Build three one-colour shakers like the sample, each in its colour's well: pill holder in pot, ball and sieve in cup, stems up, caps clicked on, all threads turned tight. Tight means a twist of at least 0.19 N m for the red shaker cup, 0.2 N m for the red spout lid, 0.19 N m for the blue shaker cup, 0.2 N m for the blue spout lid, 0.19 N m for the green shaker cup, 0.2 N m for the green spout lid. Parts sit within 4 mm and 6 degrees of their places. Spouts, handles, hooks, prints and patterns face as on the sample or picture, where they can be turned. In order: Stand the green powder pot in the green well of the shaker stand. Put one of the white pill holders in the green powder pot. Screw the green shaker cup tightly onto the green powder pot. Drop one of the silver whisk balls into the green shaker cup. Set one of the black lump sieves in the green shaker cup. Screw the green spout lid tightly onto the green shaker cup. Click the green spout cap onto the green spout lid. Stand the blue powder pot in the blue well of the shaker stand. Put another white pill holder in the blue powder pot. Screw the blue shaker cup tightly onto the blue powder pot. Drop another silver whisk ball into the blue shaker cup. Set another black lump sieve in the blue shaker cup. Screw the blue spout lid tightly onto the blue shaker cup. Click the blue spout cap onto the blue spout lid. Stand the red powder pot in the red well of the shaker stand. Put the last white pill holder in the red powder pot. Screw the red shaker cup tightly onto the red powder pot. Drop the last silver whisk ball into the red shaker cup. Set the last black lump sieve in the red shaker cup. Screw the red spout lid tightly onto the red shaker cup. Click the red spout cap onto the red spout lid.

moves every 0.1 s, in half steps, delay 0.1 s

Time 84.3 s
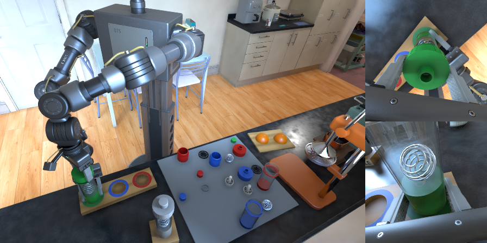C541 R421702355542535416411500455055e355641449 L420665357500600500430500571068e469574389

L500504500500608500500
L500504500500608500500e499490502
L500502500500606500500e504504497
L500502500500606500500
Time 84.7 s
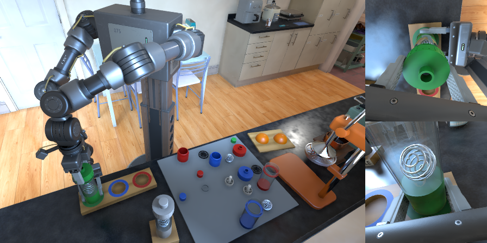C541 R421702355542535416411500455055e355642449 L420665357500600500502500600068e469572390

R500500500 L500502500502604501500e500498500
L500502500502604501500e504504497
L500502500501606503500
L500502500502606501500e503498499
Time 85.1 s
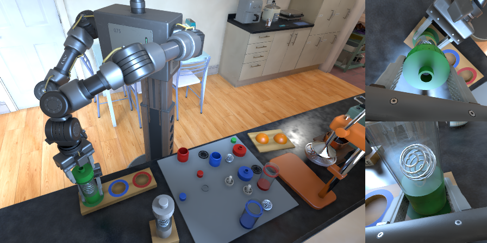C541 R421702355542535416411500455055e355641449 L420665357500600500571500570068e469572390

L499502502502606501500e504506497
L499502502502606501500
L500502500502606501500e500498500
L500502500502604501500e501508498
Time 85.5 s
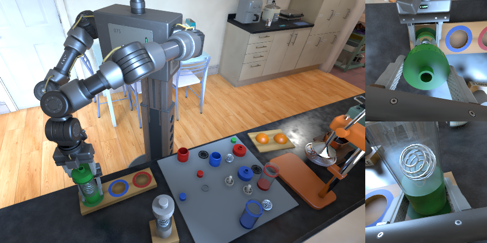C541 R421702355542535416411500455055e355641449 L420665357500600499600500499068e468571390

L500502500502606501500e501510498
L500502500502606501500e500502500
L500502500502606501500e500502500
L501502503502606501500e500502500
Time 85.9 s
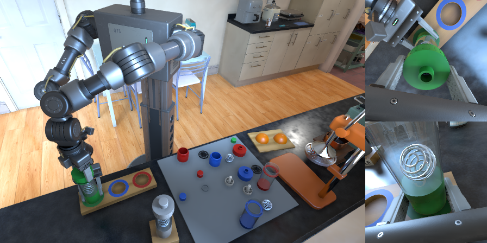C541 R421702355542535416411500455055e355641449 L420665357500600499570500429068e469572390

L501502503502606501500e500500500
L502502501502604501500e497502501
L500502500503588499500e498508499
L500502500503572499500
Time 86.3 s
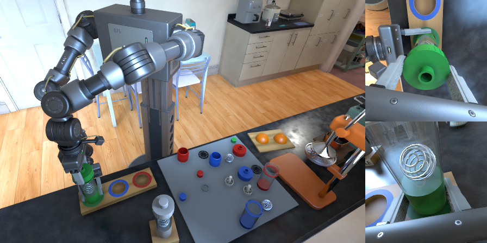C541 R421702355542535416411500455055e355641449 L420666357500600500505500400068e469572390

L502502501501554498500
L501502503500540500500e500502500
L502502501501534498500
L500502500503534499500
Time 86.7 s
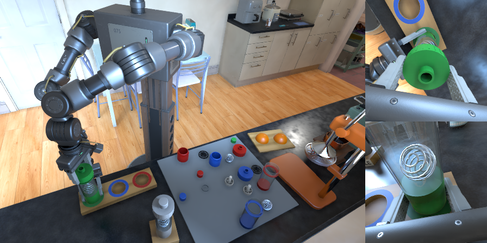C541 R421702355542535416410500456055e355642449 L420666357500600499472499404068e469572390

L500502500503534499500
L502502501501534498500e501506498
L502502501500534500500
L502502501503532499500
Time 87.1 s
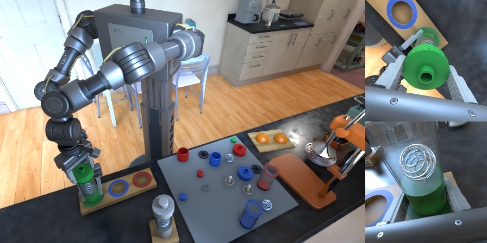C541 R421702355541535416410500456055e355642449 L420666357499600500450499414068e469572389

L500502500501524498500
R500500500500498500500 L500500500500498500500
hold
hold
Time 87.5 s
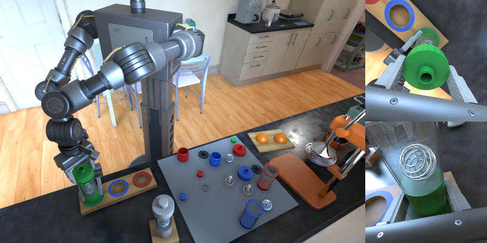C541 R421702354541535416410500457055e355642449 L420666357499600500447499415068e469572390

hold
hold
L500500500500504500500
L500500500500508500500
hold
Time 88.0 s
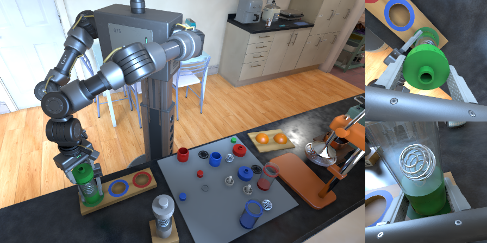C541 R421702354540535415410500457055e355642449 L420666357499600500446499416068e469572390

hold
L502500501500504500510
L502500501500504500509
hold
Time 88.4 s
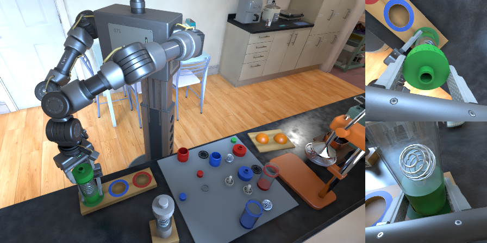C541 R421702354539535415409500458055e355642449 L420666357499600500445499416068e469572390

hold
L500496500
L499484502500494500500
L499472502501486498500
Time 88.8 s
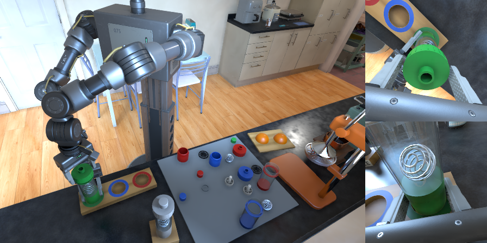C541 R421702354541535416410500456055e355642449 L420664357499600500446499416077e469571390

L500460500501482498500
R500500500500500500510 L502456501500482500500
R500500500500500500507 L518466504500482500500
L538486509500480500500
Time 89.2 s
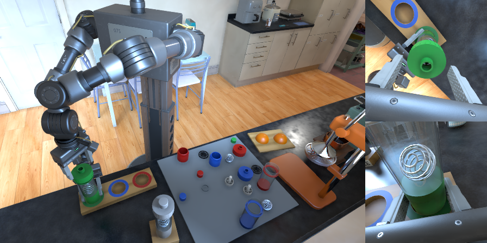C541 R421702354541535416410500456064e355642449 L421656358500600500457500410077e472565389

R502500501 L565502513500480500500
L586508518500482500467
L600512523502482501500
R502498501500500500486 L604514527502482501500
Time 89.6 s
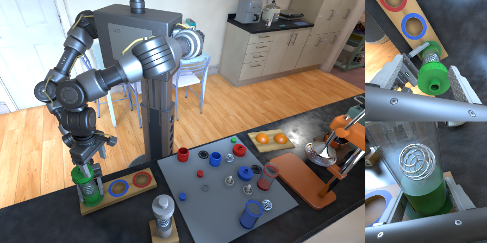C541 R421702354541535416410500456062e355642449 L438658361500600500470499404068e491563383

L605514530501482498500
L601514530501482498500
L603516531500482500500
L604518533500482500500
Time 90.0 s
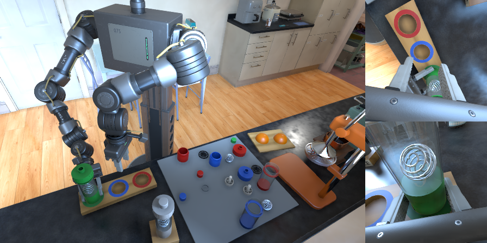C541 R421702354541535416410500456055e355642449 L460661367500600499484499401044e514564380

R500500500500500500490 L605518536503482499500
L602518537503482499500
L601518539500480500500e595506518
L599518542500480500500
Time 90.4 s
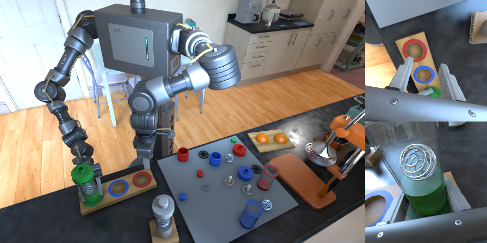C541 R421702354541535416410500456055e355642449 L482665374499600500498500400044e536566382

L599518544501482498500
L598520546501482498500
L596520549500482500500
L593520552500482500500
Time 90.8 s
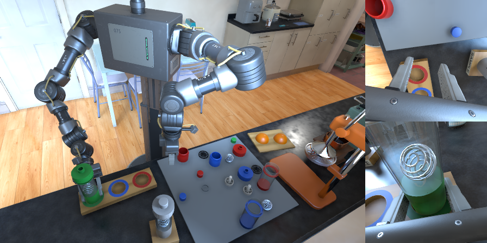C541 R421702354541535416410500456055e355642449 L503669384499600499511499401044e556570389

L594522555501482498500e594538553
L591522556503482499500
L589522560502482501500
L587522563500482500500
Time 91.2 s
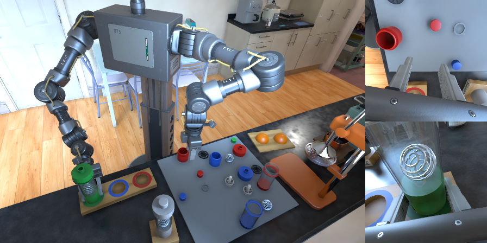C541 R421702354541535416410500456055e355642449 L523674396499600500525500403044e577577402

L586522567500482500500
L583524568501480498500
L581526571501480498500
L578524570500482500500
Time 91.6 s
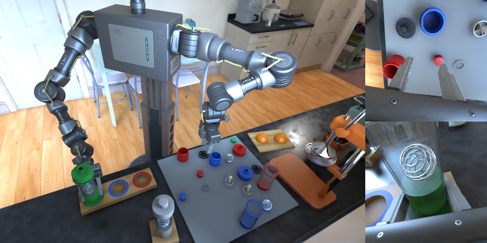C541 R421702354541535416410500456055e355642449 L541679410500600500538500408044e594585422

L577526571500482500500
L578528574500482500500e548514629
L575528575500482500500e538492626
L575528575501482498500e528488624
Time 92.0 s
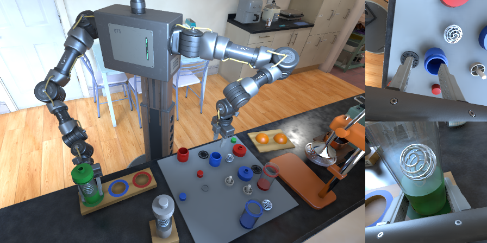C541 R421702354541535416410500456055e355642449 L558685425499600500550501413044e606587450

L571530575499482497500
L567532573498482499500
L565534573500480500500
L560536566500480500500e494502601
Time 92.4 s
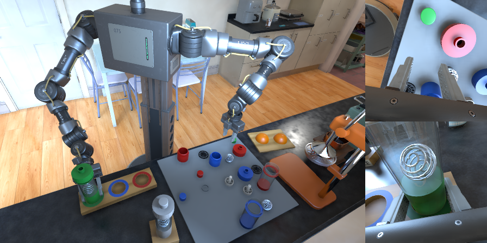C541 R421702354541535416410500456055e355642449 L573692441500600500562500421044e609585475

L548536553500482500500e494510583
L534534540500482500500
L521528525500482500500
L510522511500484500500
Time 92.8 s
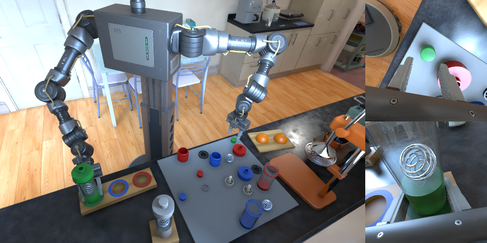C541 R421702355541535416410500456055e355642449 L581699450500600500572500430044e607588488

L505512504500490500500
L502504501500496500500
hold
hold
hold
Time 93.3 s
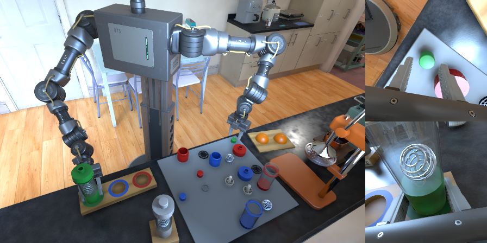C541 R421702354541535416410500456055e355642449 L582701451500600500575500434044e607589489

hold
L498510499
L501520498
L501526498
L500526500
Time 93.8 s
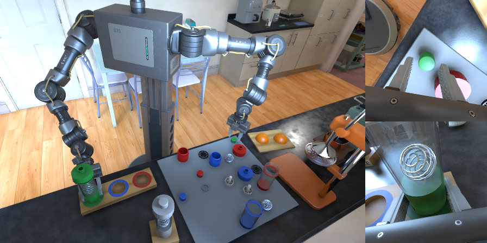C541 R421702354541535416410500456055e355642449 L582704450500600500575500434044e607591487

L498522499
L500514500
L500506500
L499502502
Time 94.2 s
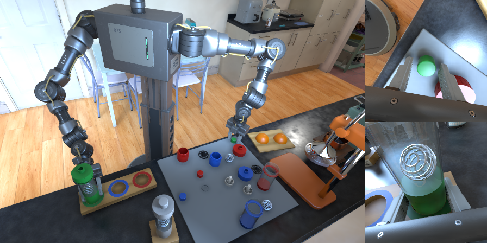C541 R421702354541535416410500456055e355642449 L582708450500600500575500434044e607593486

hold
L500500500500500500476
hold
hold
hold
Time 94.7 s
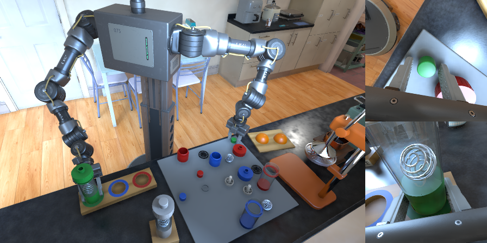C541 R421702354541535416410500456055e355642449 L582708450500600500575500434031e607593486

hold
hold
L500496500
L498484499
L495472497500498500500e501484507
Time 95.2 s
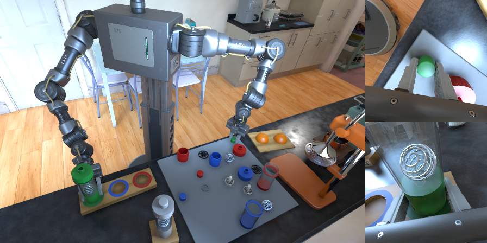C541 R421702354541535416410500456055e355642449 L582707450500600500575500434028e607592486

L481460484500494500500e504482495
L464452472500490500500e505482469
R500498500497500501500 L444450454500490500500e508486435
L428450442501490498500e508494402
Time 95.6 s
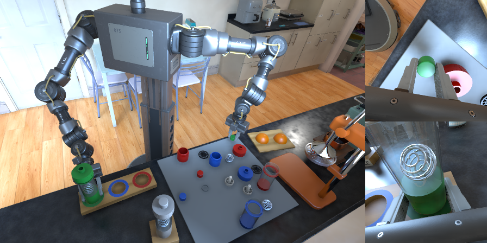C541 R421702355541535416410500456055e355642449 L576698446500600500578500438028e608589480

L422452435501490498500e501490370
R500502500503500499500 L420458436502488501500e489486354
R500500500 L415462436502488501500e479498351
L413464435500488500500
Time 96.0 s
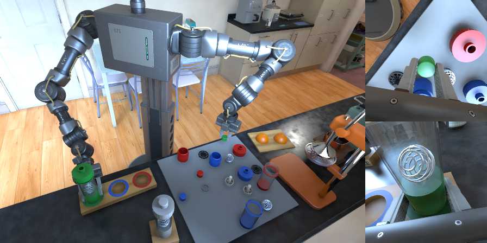C541 R421702354541535416410500456055e355642449 L559688433500600500583500444028e606587451

L415464436500488500500
L414466438500488500500
L414466438500488500500
L413468437500488500500e422484375
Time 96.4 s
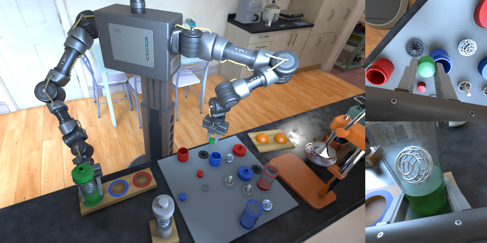C541 R421702354541535416410500456055e355642449 L541681419500600500587500451028e594587422

L410468438500488500500e412474381
L411470440500488500500
L408470441500488500500
L408470441500488500500
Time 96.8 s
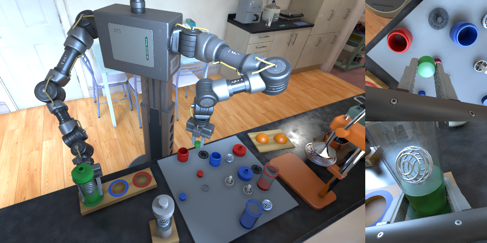C541 R421702354541535416410500456055e355642449 L522674406500600500591500459028e575582400

L409470444500488500500e403460433
L408472446500488500500e406462442
L406472445499490502500e407470454
L406474447499490502500e412476461
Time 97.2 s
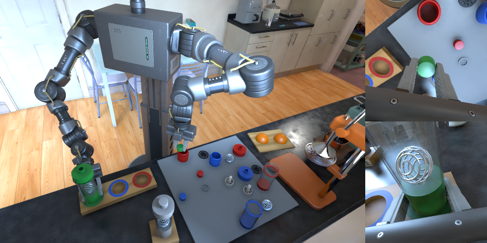C541 R421702354541535416410500456055e355642449 L502668394500600500594500467028e554575387

L405474449500488500500e406474465
L402474450500488500500e401458471
L402476450499488502500e404464479
L399474451499488502500e406474484
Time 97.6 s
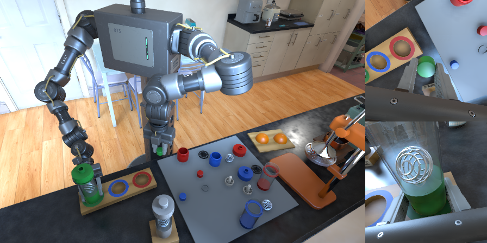C541 R421702354541535416410500456055e355642449 L481663383500600500597500475028e534568381

L402476454500490500500
L400476453498490499500
L401478456497488501500
L401480456499488502500
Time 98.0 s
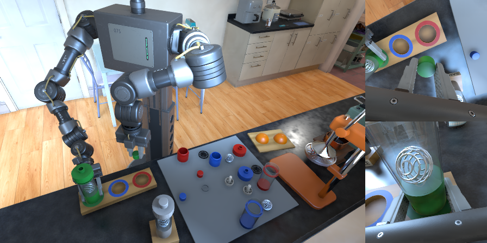C541 R421702354541535416410500456055e355642449 L460658373500600500599500483028e513565379

L399480457500490500500
L401482458500490500500
L401486460497488501500
L406488460497488501500
